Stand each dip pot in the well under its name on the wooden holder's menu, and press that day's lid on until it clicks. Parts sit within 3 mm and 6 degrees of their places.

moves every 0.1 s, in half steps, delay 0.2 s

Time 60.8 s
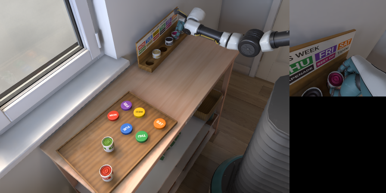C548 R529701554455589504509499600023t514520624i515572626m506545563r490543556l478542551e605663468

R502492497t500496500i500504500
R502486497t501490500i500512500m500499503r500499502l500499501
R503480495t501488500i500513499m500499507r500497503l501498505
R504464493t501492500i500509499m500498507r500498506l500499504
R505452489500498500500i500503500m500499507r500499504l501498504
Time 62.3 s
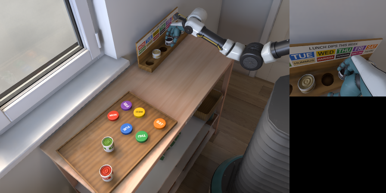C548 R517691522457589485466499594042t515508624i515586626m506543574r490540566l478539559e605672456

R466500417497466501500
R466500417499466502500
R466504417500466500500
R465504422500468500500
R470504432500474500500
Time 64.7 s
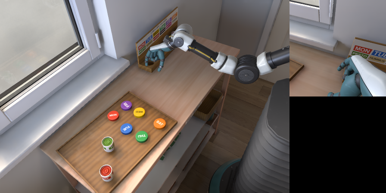C548 R491694472472589464421500562041t515508624i515586626m506543574r490540566l479539559e589672432

B505562550
B504561549
B504557547
B504551542
B503541533
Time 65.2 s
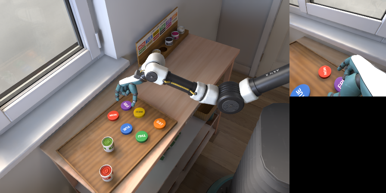C548 R457694409480589460411500545041t515508624i515586626m506543574r490540566l479539559e560672387

B503530524
B502517514
hold
hold
hold
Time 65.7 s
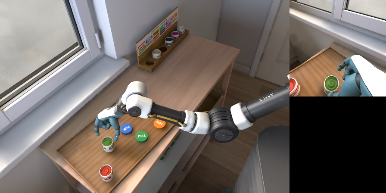C548 R446694376484590459407500536041t515508624i515586626m506543574r490540566l479539559e552672369

hold
hold
R500500483t500504501i500498500
R499506478500498500500t500505501i500496500
R500518483t500505500
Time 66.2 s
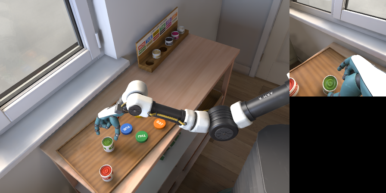C548 R446694377484589458407500536041t515508624i515586626m506543574r490540566l479539559e552672369

R500526490i500496500
R502528493t500502500i500496500
R502524493t500503500i500496500
R501514494t500503500i500495500
Rt500504500i500495500
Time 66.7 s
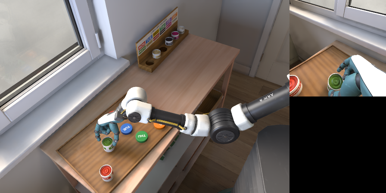C548 R446701374484589458406500535033t515514625i515580626m506543574r490540566l479539559e553674367

Rt500504500i500494500
Rt500504500i500494500
R502496499t500499500i500497500
R502494499t501504499i501494499r500500499
R502486499t501510498i501490498m500500497r500500497l501501498
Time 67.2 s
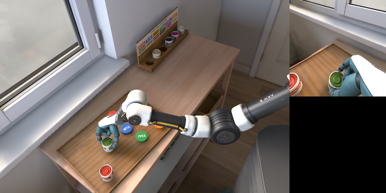C548 R446702374484589458406500535026t515517625i515574626m506543574r490540566l479539559e553674367

R503474500500502500500t501515497i501487497
R510456513500506500500t501514498m500500497r500500497l501500497
R518442531500510500500t501514498i502486497m500500497r500500497l500500498
R530442560500516500500m500500497r500500497l500500498
R540452580500524500500m500500497r500500497l500500498
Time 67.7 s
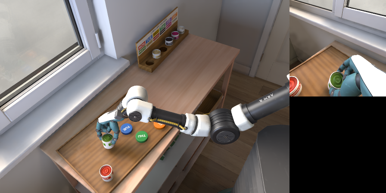C548 R447694377482589458408500539024t515518624i515572625m507543571r490540563l479539557e553674368

R546466593500528500500
R547478594500528500500m500500497r500501497l500501498
R546488595500528500500
R547492597502530499500m500500497r500501497l500501498
R547496597502530499500
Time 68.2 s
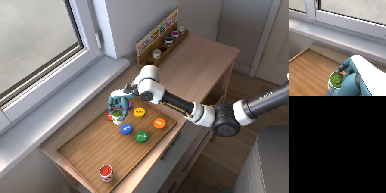C548 R457687400473589463419500559024t515518624i515572625m507543567r490540559l479540554e558678377

R547496597500530500500m500501498r500501498l500501498
R549496596500528500500
R547494594500528500500
R547494597502530499500m500501499r499502499
R546496595502530499500
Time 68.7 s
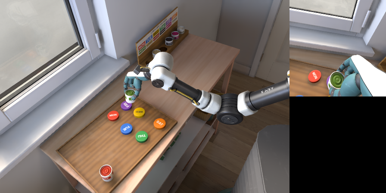C548 R469687427464589472438500578025t515518624i515572625m507544564r490541556l478542551e567682393

R547496597500530500500
R546496595500528500500
R546494595503530500500
R546494595503530500500
R547496594500530500500
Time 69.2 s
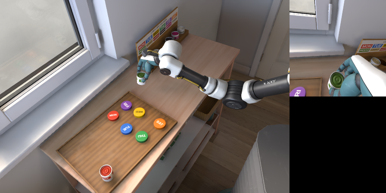C548 R482687457458589484465500594025t515518624i515572625m507545563r490543556l478542551e578681412

R547496594500530500500
R546494595500530500500
R543494592502528499500
R537492577503524500500
R529494556501518502500
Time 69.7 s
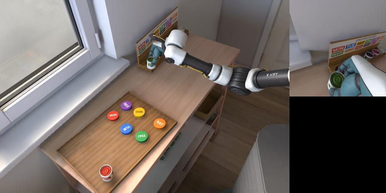C548 R493687481455589495489500599025t515518624i515572625m507545563r490543556l478542551e584676422

R517496530500510500500
hold
hold
hold
R483502510501500494500
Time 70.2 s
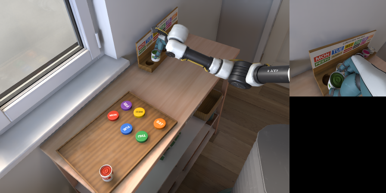C548 R498687492455589500500500600025t515519624i515572625m507545563r490543556l478542551e586672427

R463510525500500490500
R457520527500500490500
R465526521501500492500
R481526511502500493500
R494524502
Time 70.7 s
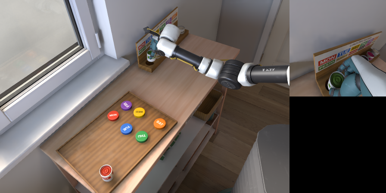C548 R491691497461592499499500600025t515519624i516572625m507545563r490543556l478542551e574667424

R502524499
R503524498
R502520496
R500516497
hold
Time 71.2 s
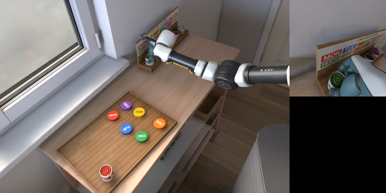C548 R489699498463593500499500600025t515519624i516572625m507545563r490543556l478542551e569666421

R502498496
hold
hold
hold
Rt502514498i501487497
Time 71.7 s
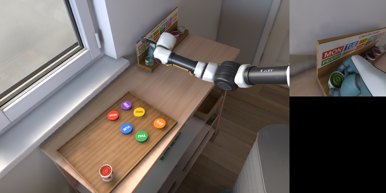C548 R489701498463593500500500600025t515518624i516572625m507545563r490543556l478542551e569666421

R503494498
hold
hold
R503494498
hold
hold
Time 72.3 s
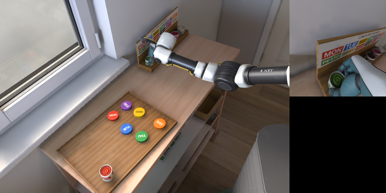C548 R489701498463593500500499600025t516518624i515572625m507545563r490543556l478542551e570666421

R502496499t501507499i501493499
R502498499t500499500i500499500
R502496496t500498500i500502500
R502492496t500496500i500504500
R503486498t500491500i500511500m500499503r500499502l500499501
R503478498t500490500i500512500m500499507r501497503l500500503
R505462494t500494500i500509500m500498507r500498506l501498505
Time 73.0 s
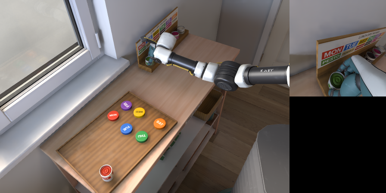C548 R489701498463593500500499600029t516516624i515575626m507545563r490543556l478542551e569666421

R505450486i500503500m500499507r500499504l501499503
R496458458500488500500m500500505r500500503l501498504
R484478425498474501500r500500502l500499504
R476490403498466501500r500500502l501499503
R473492396498464501500t499500500m500500501r500500502l500500502
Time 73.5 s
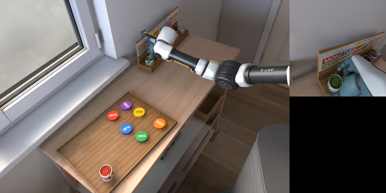C548 R488692492462593498494499600042t516508625i515586626m507543573r490540562l479539557e573669421

R470494393500464503500r500500502
R471496394500464503500r500500502l500500501
R471498394498462501500r500500502
R471496397498462501500
R471496397498464501500
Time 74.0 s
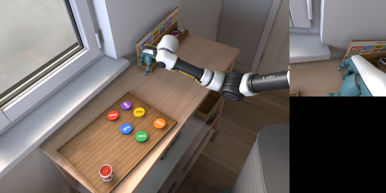C548 R481691464464592485462499592042t515508624i515586626m507544574r490540565l478539560e575678413

R470496395498464501500
R470498395498464501500
R471496397498464501500
R470496395498464501500
R470496395498464501500
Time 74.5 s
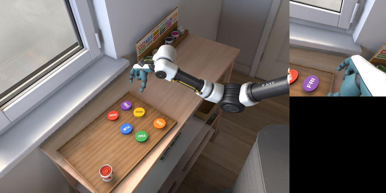C548 R473692437470592473433500574042t515508624i515586626m507544574r490540566l478539560e571682401

R471498394498464501500
R471496394498464501500
R470496395498464501500
R470496395498464501500
R470496395498464501500
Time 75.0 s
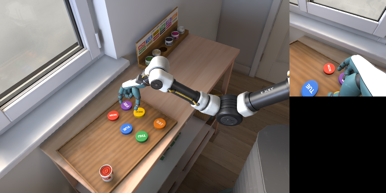C548 R464691408480591464412500548042t515508624i515586626m507544574r490540566l478539560e563681387

R470498395498464501500
R470496395497464500500
R470496395497464500500
R470498395498464501500
R470500393498464501500
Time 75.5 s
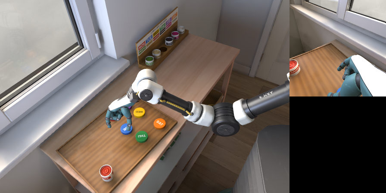C548 R457692383492590458402500519042t515508624i515586626m507544574r490540566l478539560e556677376

R470502393498464501500
R471504400498466501500
R476506413497472500500
R482504436498480501500
R492502466498490501500
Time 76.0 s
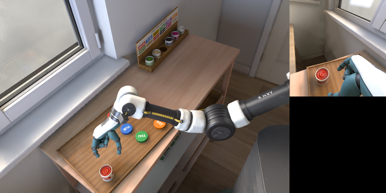C548 R448693352508590456402500483042t515508624i515586626m507544574r490540566l478539560e545662365

hold
R503496498500500500500
hold
R503500498t500504500i500496500
R504516492
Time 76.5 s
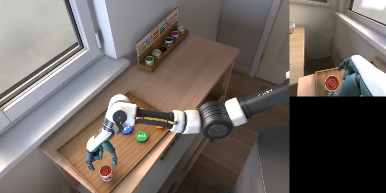C548 R447694346511589456403500476042t515508624i515586626m507544574r490540566l478539560e543659364

R506530488i500496500
R504534489t500504500i500496500
R504528495i500495500
R502514496t500503500i500495500
R503504498t500504500i500495500
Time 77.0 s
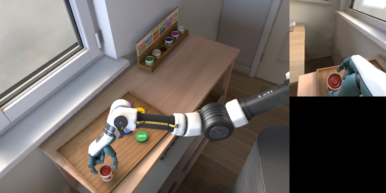C548 R447700345511589456403500476036t515512624i515581626m507544574r490540566l478539560e544660363

Rt500504500i500494500
Rt500504500i500494500
Rt500504500i500494500
Ri500496499
Rt501508499i501492498m500500498r500500498l501500498
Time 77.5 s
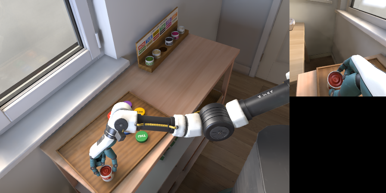C548 R447702344511589456403500476027t515516625i515573626m507544574r490540566l478539560e544661363

Rt501514498i502488497m500500497r500500497l501500497
Ri502487497m500500497
R502494499t501515497i502486497m500500497r500500497l501500497
R502486499i501486497m500500497r500500497
R503474500m500500497l501500497
R510456513501504502500t501514498m500500497r500500497
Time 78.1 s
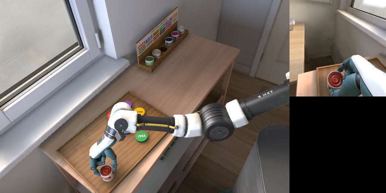C548 R447702344511589456403500476025t515518624i516572625m507544570r490540562l479539556e544660363

R517442533500510500500
R528442561500520500500m500500497r500501497l500501498
R537450584500526500500
R545468594500530500500m500500497
R544478599500532500500m500501498r499501499l500501499
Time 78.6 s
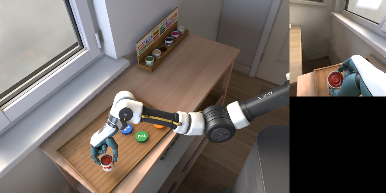C548 R450691352507589456401500484025t515517624i515572625m507544567r491540559l479539553e547665364

R544488599499530498500
R543494602499530498500
R544496599500532500500m500501499r500501499l500501499
R545496601502532499500
R545496598502532499500
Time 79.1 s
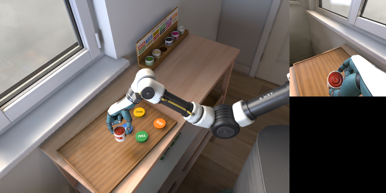C548 R461686379494589455401500512026t515517624i515572625m507545563r490541557l479541552e557678376

R544496597500532500500
R544496599500532500500
R544496599500530500500
R544496599500530500500
R544496599500532500500
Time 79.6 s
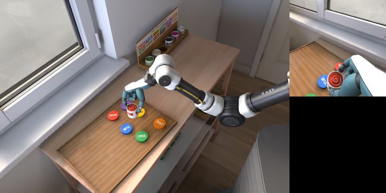C548 R473686410480589459410500544026t515517624i515572625m507545563r490542556l478542551e572685397

R545496598502532499500
R544496599502532499500
R543496598500532500500
R543496598501532502500
R544494597503532500500
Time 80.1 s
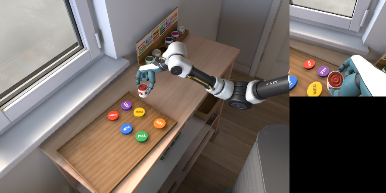C548 R483687435470589466425500566026t515517624i515572625m507545563r490542556l478542551e583683412

R544494597502532499500
R544496599500532500500
R543496598500532500500
R544494597500532500500
R544494597500532500500
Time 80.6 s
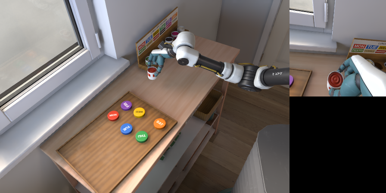C548 R496687465461589478451500587026t515517624i515572625m507545563r490542556l478542551e599674431

R541494596501532502500
R541496596502532499500
R543496598502532499500
R543494595502532499500
R543494595501532502500
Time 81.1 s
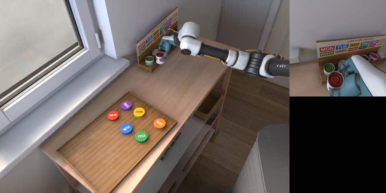C548 R505687490456589489476500597026t515517624i515572625m507545563r490542556l478542551e604667437

R542494593501532502500
R534494577502528499500
R524494557502520499500
R512496526502510499500
R506496505
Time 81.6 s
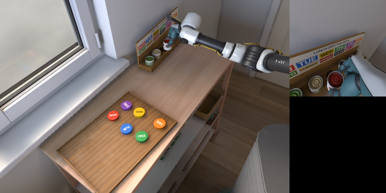C548 R517686518455589502506500600026t515517624i515572625m507545563r490542556l478542551e598662440

hold
hold
R486502511501500502500
R469510523
R465520523
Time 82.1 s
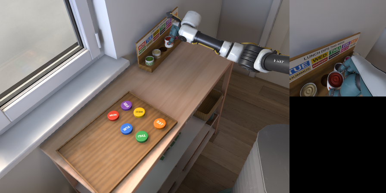C548 R518687520455589504509500600026t515517624i515572625m507545563r490542556l478542551e597661440

R469526518
R482528509
R494524499
R503524498
R503522498
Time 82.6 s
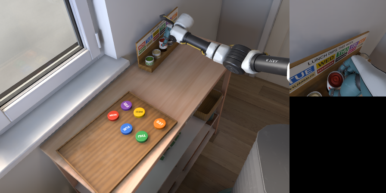C548 R510693526455589504508500600026t515517624i515572625m507545563r490542556l478542551e580658435

R502520496t500514497r500501499
R501516494
hold
hold
R505494496
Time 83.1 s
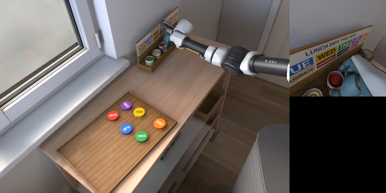C548 R509701526455589504508500600026t514518624i515572625m507545563r490543556l478542551e578658433

hold
Rt501510499i502490499
Rt500504500i500497500
R502496496t500499500i500501500
Rt500497500i499503500
